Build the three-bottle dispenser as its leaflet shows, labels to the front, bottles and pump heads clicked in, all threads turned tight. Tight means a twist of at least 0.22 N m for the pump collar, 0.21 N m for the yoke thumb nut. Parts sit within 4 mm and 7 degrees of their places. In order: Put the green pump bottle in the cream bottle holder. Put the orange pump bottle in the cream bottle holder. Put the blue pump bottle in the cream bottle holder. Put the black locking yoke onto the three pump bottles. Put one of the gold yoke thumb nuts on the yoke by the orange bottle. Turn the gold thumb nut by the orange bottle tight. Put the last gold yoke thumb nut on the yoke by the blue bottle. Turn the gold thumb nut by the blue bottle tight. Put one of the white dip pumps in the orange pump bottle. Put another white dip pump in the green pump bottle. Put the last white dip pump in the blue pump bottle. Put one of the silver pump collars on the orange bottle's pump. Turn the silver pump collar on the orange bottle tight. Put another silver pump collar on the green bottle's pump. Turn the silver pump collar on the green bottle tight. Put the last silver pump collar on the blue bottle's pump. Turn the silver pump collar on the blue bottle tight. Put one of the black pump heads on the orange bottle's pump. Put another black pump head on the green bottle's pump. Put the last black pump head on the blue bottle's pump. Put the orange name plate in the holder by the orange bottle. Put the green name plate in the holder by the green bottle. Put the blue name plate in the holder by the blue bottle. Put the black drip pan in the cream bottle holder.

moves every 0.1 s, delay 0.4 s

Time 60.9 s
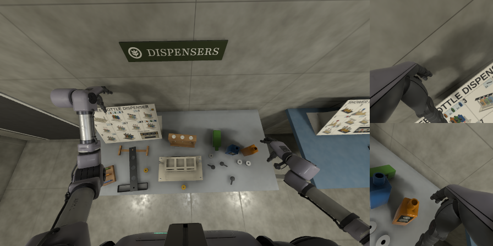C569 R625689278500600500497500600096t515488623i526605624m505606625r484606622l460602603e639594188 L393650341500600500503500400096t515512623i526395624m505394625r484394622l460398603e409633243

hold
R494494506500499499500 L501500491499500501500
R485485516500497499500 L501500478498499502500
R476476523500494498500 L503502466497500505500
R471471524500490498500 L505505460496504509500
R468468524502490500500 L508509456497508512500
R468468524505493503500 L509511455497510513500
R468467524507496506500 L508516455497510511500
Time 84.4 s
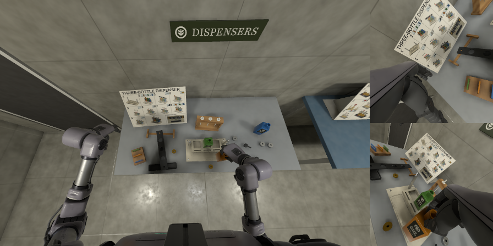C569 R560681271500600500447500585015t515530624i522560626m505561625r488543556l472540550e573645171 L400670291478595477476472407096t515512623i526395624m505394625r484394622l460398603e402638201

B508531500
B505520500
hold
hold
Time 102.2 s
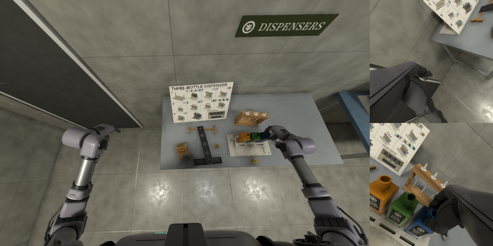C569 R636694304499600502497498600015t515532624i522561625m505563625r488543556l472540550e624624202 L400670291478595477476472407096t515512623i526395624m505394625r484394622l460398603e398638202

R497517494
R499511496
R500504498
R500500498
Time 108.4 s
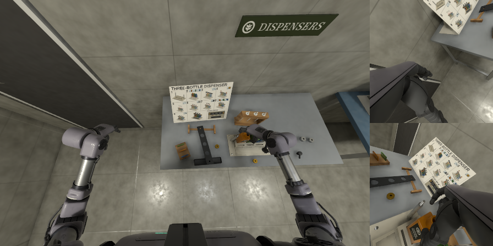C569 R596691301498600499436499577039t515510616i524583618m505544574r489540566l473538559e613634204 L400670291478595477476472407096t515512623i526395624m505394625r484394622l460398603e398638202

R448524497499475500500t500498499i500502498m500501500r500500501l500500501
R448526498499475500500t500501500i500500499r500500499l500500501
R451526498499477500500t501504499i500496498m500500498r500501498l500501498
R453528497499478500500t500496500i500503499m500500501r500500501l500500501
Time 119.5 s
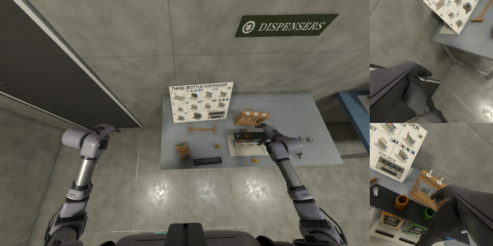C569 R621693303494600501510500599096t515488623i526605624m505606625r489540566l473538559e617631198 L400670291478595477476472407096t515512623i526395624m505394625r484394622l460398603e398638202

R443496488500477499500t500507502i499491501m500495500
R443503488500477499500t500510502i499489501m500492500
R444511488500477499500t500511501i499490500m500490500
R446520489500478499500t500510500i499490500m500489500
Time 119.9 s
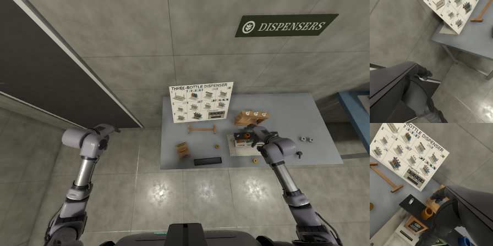C569 R602688299496600500483500599096t515488623i526605624m505606625r489540566l473538559e613633194 L400670291478595477476472407096t515512623i526395624m505394625r484394622l460398603e398638202

R454530491500481500500i499490500m500489500
R464540493500485500500i499489500m500489500
R478547495500491500500t500501498i499490500m500489500
R491548498t500504499i500496500m500489500
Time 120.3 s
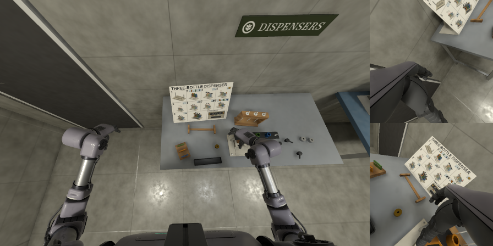C569 R578689293499600499452500588084t515497625i525593626m505598625r489540566l473538559e594644193 L400670291478595477476472407096t515512623i526395624m505394625r484394622l460398603e398638202

R499539499t500508500i500496500m500495500
R500526500t500510500i500498500m500496500
R500513500t500502500
R501504500t500506499i500496499m500494499r500500499l500500499
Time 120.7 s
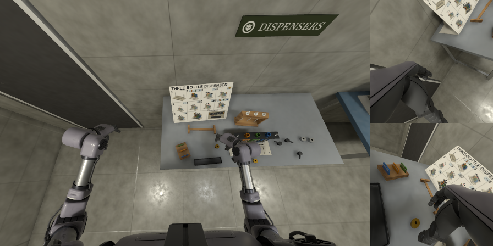C569 R562705290500600499433500575063t515504625i523580626m505584625r489540566l473538559e574651194 L400670291478595477476472407096t515512623i526395624m505394625r484394622l460398603e398638202

Rt500501500i500499500m500499500r500500501l500500501
Rt500505500i500501500r500500501l500500501
Rt500506500i500499500m500499500r500500499l500500499
Rt499502500i500501500m500501500r500500499l500500499
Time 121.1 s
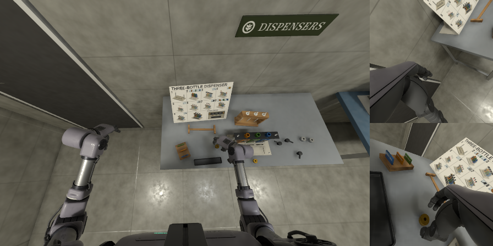C569 R562718290499600499433500574049t515513624i523577626m505577625r489540566l473538559e571652196 L400670291478595477476472407096t515512623i526395624m505394625r484394622l460398603e398638202

hold
Rr500500501l500500501
Rt500499500
hold
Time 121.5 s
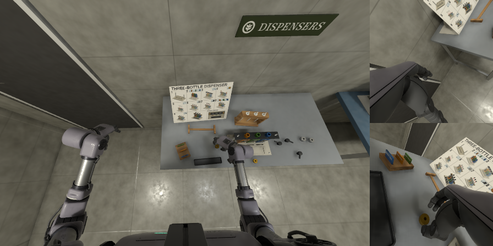C569 R562718290499600499433500575042t515518624i523575625m505575625r489540566l473538559e571652196 L400670291478595477476472407096t515512623i526395624m505394625r484394622l460398603e398638202

R500501500
R500508500
R500516500
R499518501
R499516501t500502500i500498500m500498500
R500509501t500505500i500495500m500495500
R500503500t500509500i499492500m500492500
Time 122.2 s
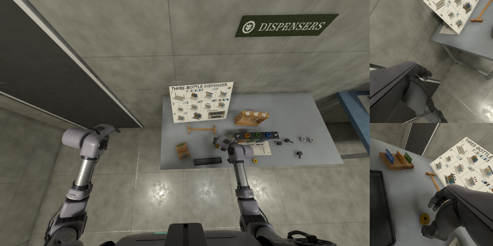C569 R562718290500600499433500575044t515517624i523576625m505576625r489540566l473538560e571652196 L400670291478595477476472407096t515512623i526395624m505394625r484394622l460398603e398638202

R500500500501499499500t500511500i499493500m500490500
Rt500504500i500495500m500495500
R500500500500500500500t500503500i500495500m500496500
Rt501504499i500497500m500497499r500500499
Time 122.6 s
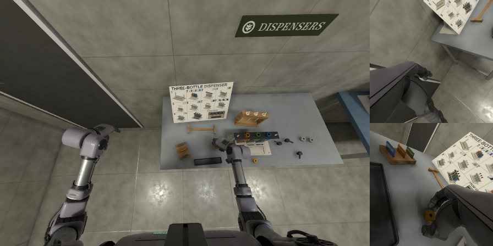C569 R562725290499600499433500575041t515519624i523574625m505574625r489540566l473538560e570652199 L400670291478595477476472407096t515512623i526395624m505394625r484394622l460398603e398638202

Rt501514496i500494498m500493497r500500497l500500497
R500498499t502522493i499491497m500491496
R500487500t502520494r500500497
R501474500t502520494i499490497m500490496r500500497l500500498
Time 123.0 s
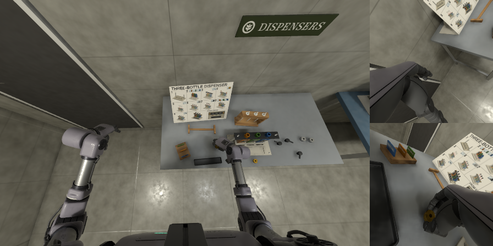C569 R562725290500600500433500574026t515526624i522567625m505567626r489540566l473538560e570652198 L400670291478595477476472407096t515512623i526395624m505394625r484394622l460398603e398638202

R502459501l500500498
R506448502500498500500i499489497r500500497l500500498
R516447507500495500500t502521493m500489496r500500497l500500498
R527450512500492500500t502522493l500501498
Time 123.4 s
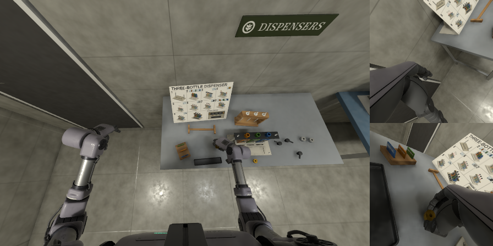C569 R562723290500600500433500574022t515529624i522566625m505566625r489540563l473538557e570652198 L400670291478595477476472407096t515512623i526395624m505394625r484394622l460398603e398638202

R536456516499490500500t502521493r500501497l500501498
R541461517499488501500t503520494i499490497l500501498
R544465519500487501500t503519494m500490496l500501498
R542472517500488500500t503518495i499491498m500491497r500501499
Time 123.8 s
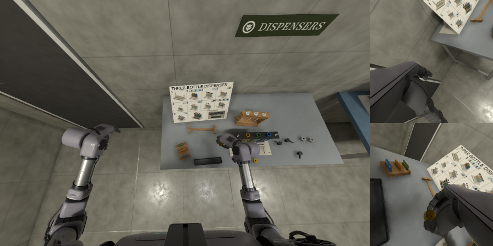C569 R565703292500600500431500572022t515529624i522565625m505565625r489540560l473538555e578650196 L400670291478595477476472407096t515512623i526395624m505394625r484394622l460398603e398638202

R528490512500492500500t502517495r500502499l500501499
R513506505t502516495i499492497m500492497
R503509501t502515495i499492497
R500503500500500500500t501514496i499493498m500493497
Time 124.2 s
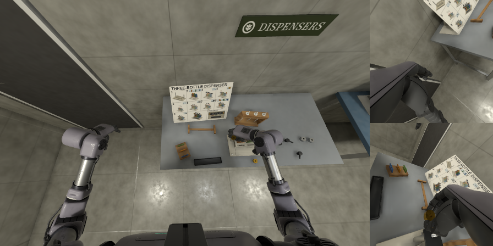C569 R581686299500600500419500559022t515529624i522565625m505565625r488541557l473539552e605640206 L400670291479595477476472407096t515512623i526395624m505394625r484394622l460398603e398638202

R500500501t502515496m500492497
Rt502519494i499490497m500490496
Rt502520494
R500501500
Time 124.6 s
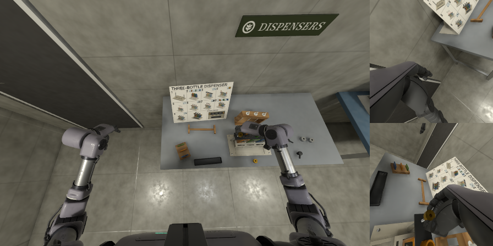C569 R589685302500600500415500553022t515528624i522565625m505565625r488543556l472540551e612635211 L400670291478595477476472407096t515512623i526395624m505394625r484394622l460398603e398638202

R500503500t502519494
R500505500
R500505500
R500505500
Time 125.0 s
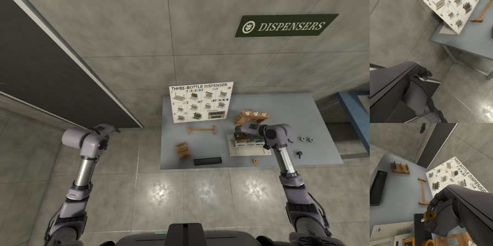C569 R589685302500600500415500553022t515528624i522565625m505565625r488543556l472540551e611636211 L400670291478595477476472407096t515512623i526395624m505394625r484394622l460398603e398638202

R500506500
R500506500
R500506500
R500505500
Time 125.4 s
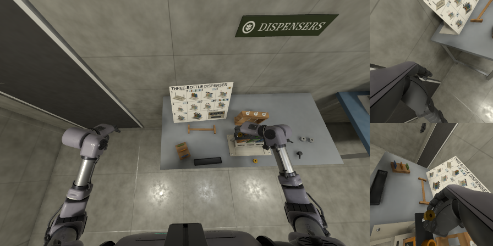C569 R589687302500600500415500553022t515528624i522565625m505565625r488543556l472540551e610636211 L400670291478595477476472407096t515512623i526395624m505394625r484394622l460398603e398638202

R500505500
R500505500
hold
R500501500
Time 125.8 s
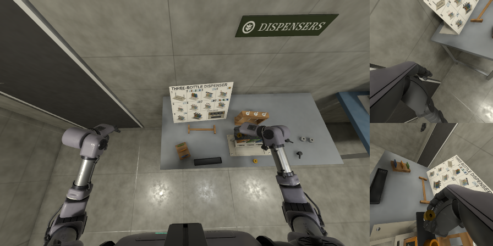C569 R589690302500600500415500553022t515528624i522565625m505565625r488543556l472540551e609638211 L400670291478595477476472407096t515512623i526395624m505394625r484394622l460398603e398638202

hold
hold
R500500499500507500500
R500500499500517500500
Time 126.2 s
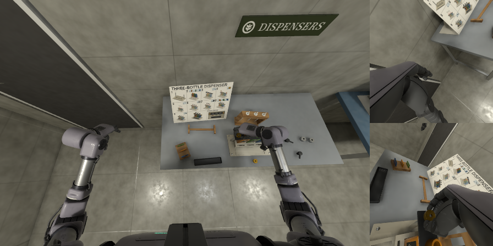C569 R589691302500600500415500553022t515528624i522565625m505565625r488543556l472540551e607638211 L400670291478595477476472407096t515512623i526395624m505394625r484394622l460398603e398638202

R500501500500527500500
R500501500500533500500
R500500499500535500500
R500500499500534500500
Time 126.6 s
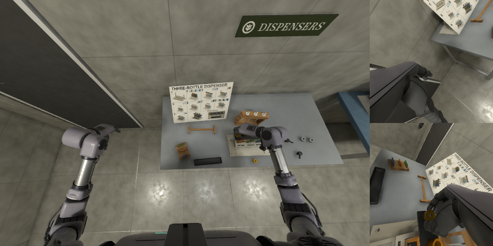C569 R589691302500600500419500559022t514529624i522565625m505565625r488543556l472540551e607638210 L400670291478595477476472407096t515512623i526395624m505394625r484394622l460398603e398638202

R500501500500527499500
R500501500500518499500t502515496i499493498m500492497
R500501499500509500500t501505499i500498499m500497499
R501501499500503500500t500499500i500501500m500501500
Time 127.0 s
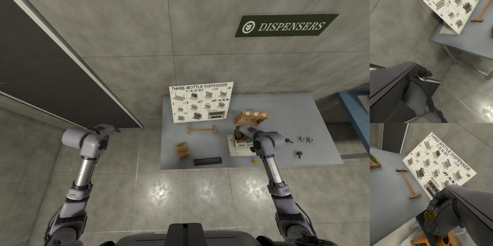C569 R589691302499600500450500587022t514529624i522565625m505565625r488543556l472540551e602641201 L400670291478595477476472407096t515512623i526395624m505394625r484394622l460398603e398638202

hold
Rt500499500i500501500
R500500500t500499500m500501500
Rt500497500i500502500m500503500
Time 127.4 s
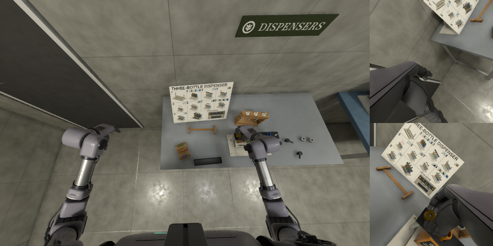C569 R589692302499600500477500597023t514528624i522566625m505566625r488543556l472540551e595645198 L400670291478595477476472407096t515512623i526395624m505394625r484394622l460398603e398638202

R500500500t500494500i501506500m500506500r500499503l500499502
Rt501495500i501506500r500498506l500499504
Rt501496500i500504500r500497507l500499504
R498500498i500501500r500498506l500499505
R487500488r500499504l500499504
R480500480r500500503l500499504
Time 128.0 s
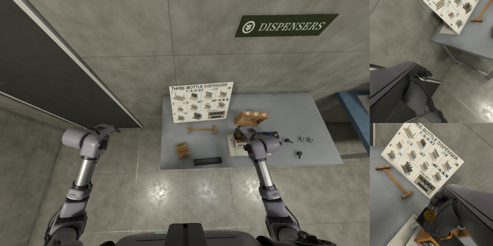C569 R589692302500600500477500597031t514524624i523570625m505570625r488543556l472540551e594645198 L400670291478595477476472407096t515512623i526395624m505394625r484394622l460398603e398638202

R497500487m500499500
R522500500m500496499
R537499507m500495499
R538500509m500489498
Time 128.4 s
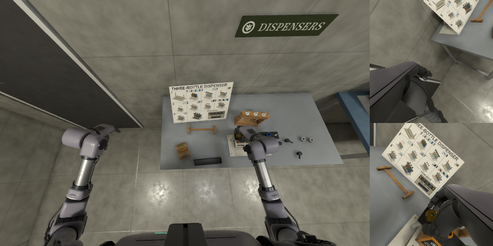C569 R587691300500600500477500597038t515521624i523574625m505574625r489540564l473538557e592646196 L400670291478595477476472407096t515512623i526395624m505394625r484394622l460398603e398638202

R520501519i499492499m500490498
R497501530i499490500m500499500
R479500523i500498500
R474499504m500503501
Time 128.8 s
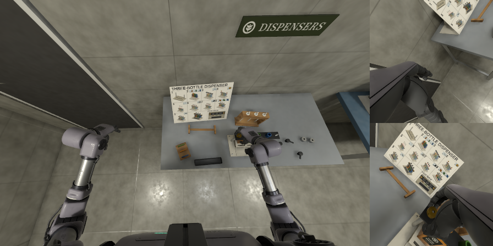C569 R591691299499600500477499597044t515520624i524581626m505579626r489540566l473538560e599642194 L400670291478595477476472407096t515512623i526395624m505394625r484394622l460398603e398638202

R472500493
R470500491t506504500
R480500480t507509500
R498500468t503505500
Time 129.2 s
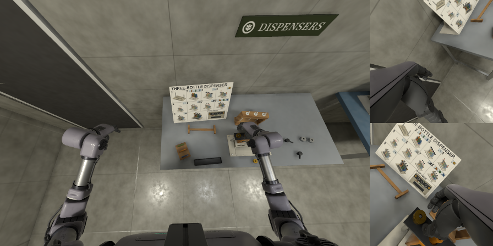C569 R592692308499600500477500597037t514520624i523572625m505572625r489540566l473538560e596645203 L400670291478595477476472407096t515512623i526395624m505394625r484394622l460398603e398638202

R517501476t500501500
R528500498
R538500508t499499500
R538501508m500490498
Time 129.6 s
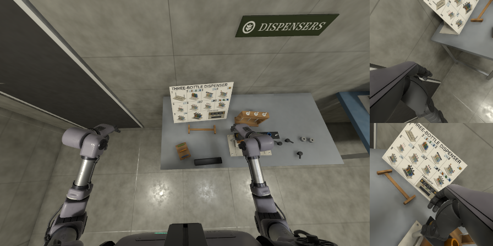C569 R582691303500600500477500597038t515520624i523573625m505573625r489540566l473538560e586649199 L400669291478595477476472407096t515512623i526395624m505394625r484394622l460398603e398638202

R519501519m500492498
R497501530i499491499m500498499
R479500523i500498500m500501500
R474500504
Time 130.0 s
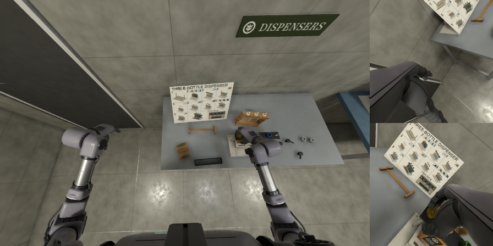C569 R591691299499600501477499597044t516521624i524580626m505578626r489540566l473538560e600642194 L400670291478595477476472407096t515512623i526395624m505394625r484394622l460398603e398638202

R472500493
R470500492
R479500480t506509500
R498500468
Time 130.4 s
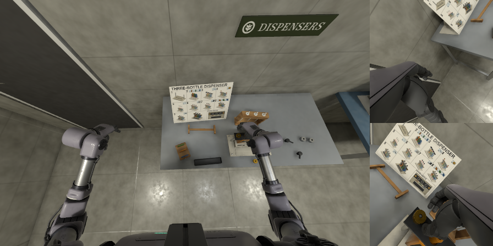C569 R592692308499600500477500597038t514520624i523572625m505572625r489540566l473538560e596645203 L400670291478595477476472407096t515512623i526395624m505394625r484394622l460398603e398638202

R517501476t500501500
R528500498
R538500508
R539500508m500490498
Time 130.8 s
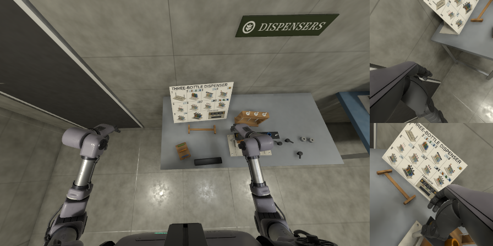C569 R582692303500600500477500597038t515519624i523573625m505573625r489540566l473538560e586649199 L400669291478595477476472407096t515512623i526395624m505394625r484394622l460398603e398638202

R520501519m500492498
R497501530i499491499m500498500
R479500523i500498500m500501501
R474500504
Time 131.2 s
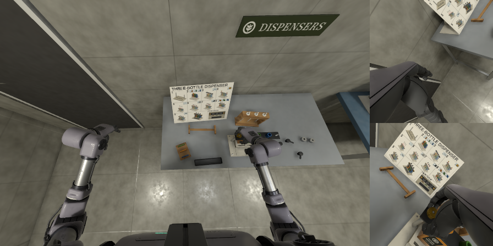C569 R591692299499600501477499597044t515521624i523580626m505579626r489540566l473538560e599642194 L400670291478595477476472407096t515512623i526395624m505394625r484394622l460398603e398638202

R472500493i500501500
R470500494
R479500499t507508500
hold
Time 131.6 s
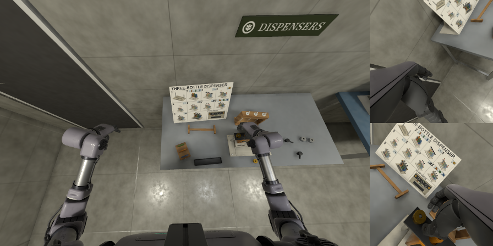C569 R592692308499600500477500597037t514520624i523572625m505572625r489540566l473538560e596645203 L400670291478595477476472407096t515512623i526395624m505394625r484394622l460398603e398638202

R500500500t501501500
Rt499500500
R500500497
R501500481
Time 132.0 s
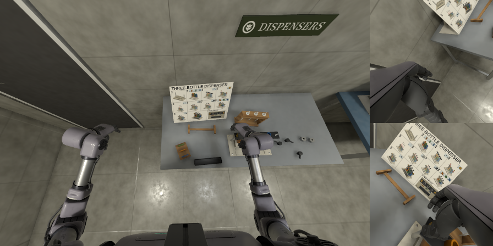C569 R582692305500600500477500597039t515519624i523573625m505573625r489540566l473538560e585649202 L400670291478595477476472407096t515512623i526395624m505394625r484394622l460398603e398638202

R504501467
R515501477
R528500498
R538500509m500497499
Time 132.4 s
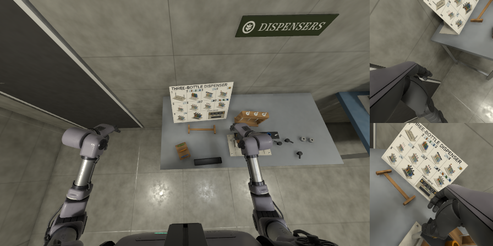C569 R582692305500600500477500597037t516521624i523573625m505573625r489540566l473538560e585649201 L400670291478595477476472407096t515512623i526395624m505394625r484394622l460398603e398638202

R539500509m500490498
R519501518499501499500m500493498
R497501530i499491500m500499500
R478500522i500498500
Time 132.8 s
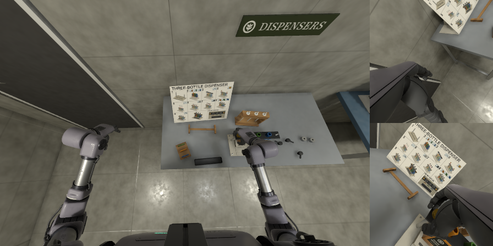C569 R587692298499600501477499597042t515521624i523573625m505582627r489540566l473538560e595644193 L399669291478595477476472407096t515512623i526395624m505394625r484394622l460398603e398638202

R473499504
R472500494
R470501492
R479500480t506508500
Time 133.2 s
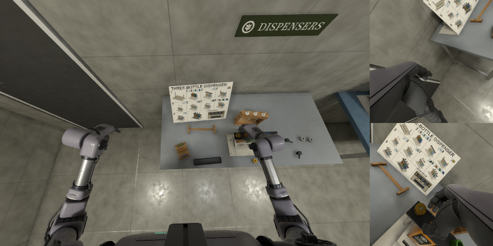C569 R595692306500600500477500597037t515521624i523573625m505572625r489540566l473538560e599643201 L400670291478595477476472407096t515512623i526395624m505394625r484394622l460398603e398638202

R497500468
R517501477t500501500
R529500497
R538500508
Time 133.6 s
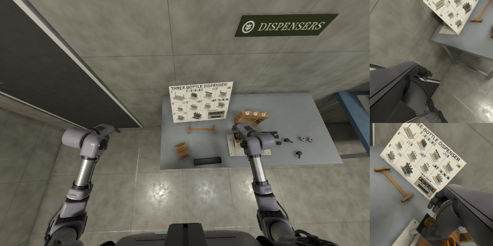C569 R584692305500600500477500597041t514516625i523573625m505573625r489540566l473538560e586649202 L400670291478595477476472407096t515512623i526395624m505394625r484394622l460398603e398638202

R538501509m500490498
R520501519m500491498
R497501530i499491499m500498499
R479500522i500498500m500501500
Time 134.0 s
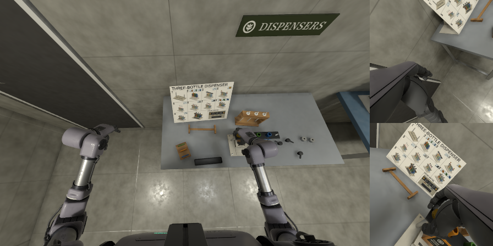C569 R587692298499600500477499597042t515521624i523573625m505582627r489540566l473538560e595644193 L399669291478595477476472407096t515512623i526395624m505394625r484394622l460398603e398638202

R474499504
R472500493i500501500
R470500492t506504500
R479500480t507508500
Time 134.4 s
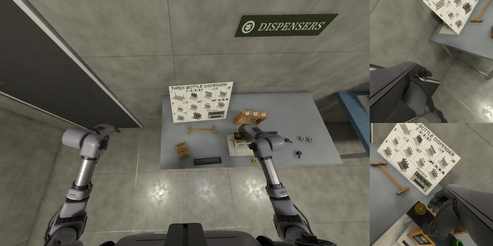C569 R595692306500600500477500597036t515521624i523573625m505571625r489540566l473538560e599643202 L400670291478595477476472407096t515512623i526395624m505394625r484394622l460398603e398638202

R497500468
R517501477t500501500
R528500498
R538500508
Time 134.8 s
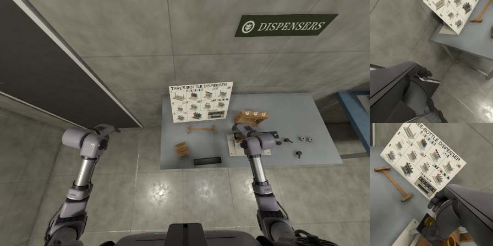C569 R584692305500600500477500597041t513517625i523573625m505573625r489540566l473538560e587649202 L400670291478595477476472407096t515512623i526395624m505394625r484394622l460398603e398638202

R539501508t499499500m500490499
R519501519m500492499
R496501530i499491500m500499500
R479499523i500498500
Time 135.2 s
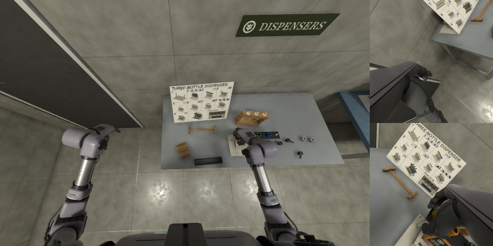C569 R587692298499600500477499597041t516521625i523573625m505581626r489540566l473538560e595645193 L399669291478595477476472407096t515512623i526395624m505394625r484394622l460398603e399638202

R474500504
R472501493m500501500
R470500492t505504500
R480500480t506508500
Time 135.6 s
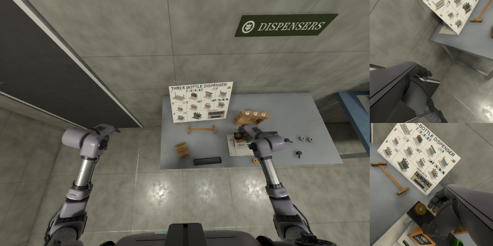C569 R595692306500600500477500597037t515520625i523573625m505572625r489540566l473538560e599643202 L400670291478595477476472407096t515512623i526395624m505394625r484394622l460398603e398638202

R498500468
R517501476t500501500
R528500498
R537500508m500496499
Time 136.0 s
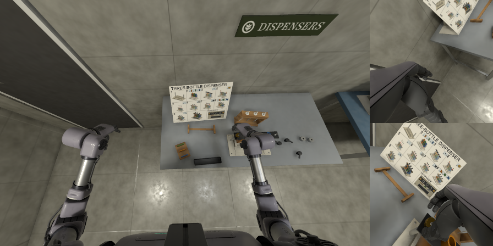C569 R585692305500600499477501597044t512514625i523573625m505573625r489540566l473538560e586649202 L400670291478595477476472407096t515512623i526395624m505394625r484394622l460398603e398638202

R539501508m500490498
R521501519m500491498
R498501530i499490499m500498500
R479500523i500497500m500501501
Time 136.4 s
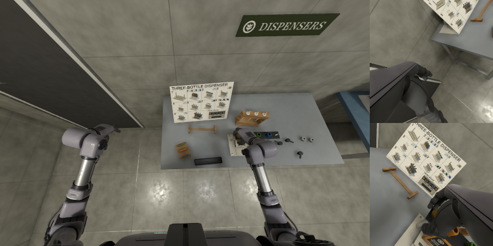C569 R587692298499600500477500597041t515521625i523573625m505582627r489540566l473538560e594645193 L399669291478595477476472407096t515512623i526395624m505394625r484394622l460398603e398638202

R473499504i500500501
R472500493i500501500
R469501494t507502500i500501500m500501500
R477500498t510507500
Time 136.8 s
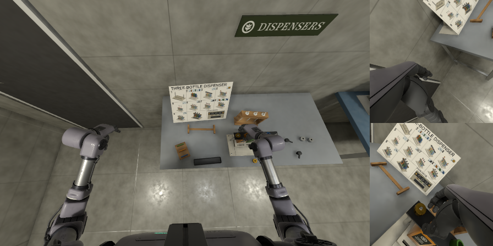C569 R596692304500600500477500597037t515521625i523574625m505571625r489540566l473538560e599643202 L400670291479595477476472407096t515512623i526395624m505394625r484394622l460398603e398638202

Rt506507499
Rt501502500
Rt499500500
R501501499500499500500t498499500
